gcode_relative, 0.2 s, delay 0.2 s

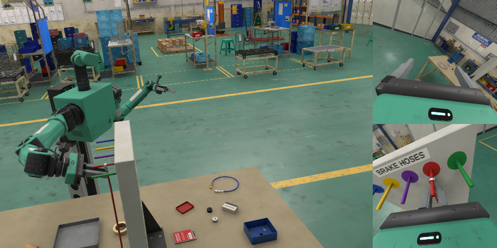R 647 -741 1270, 76 52 -39, 50 -85 -17, 15. L 354 590 1141, 91 -40 -7, -35 -86 38, 110. Base. Camera 1229 -1490 1813, -31 87 -39, 95 31 -7

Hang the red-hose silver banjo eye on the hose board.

T1 G91 G1 X-2.0 Y-0.9 Z0.8 A0.0 B0.0 C0.0 S39.8
